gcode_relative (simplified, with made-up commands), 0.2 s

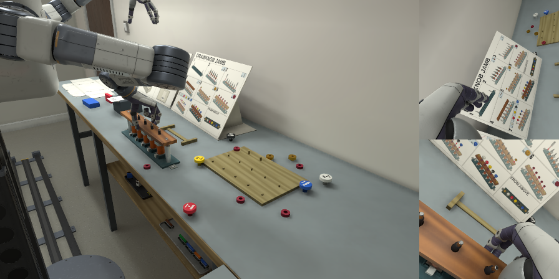R 393 11 93, -3 -3 -100, 99 16 -4, 48, tips 15 16 124, 24 78 126, 6 78 126, -10 43 56, -22 42 51. L 511 377 432, 0 0 -100, -77 64 0, 96, tips 15 12 123, 21 -106 124, 4 -106 125, -13 -107 122, -28 -104 102. Base. Camera 148 -1027 509, 40 81 -42, 90 -44 -1

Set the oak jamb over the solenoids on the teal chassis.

T1 G91 G1 X-0.3 Y0.1 Z-5.5 A0.0 B0.0 C0.0 S32.6
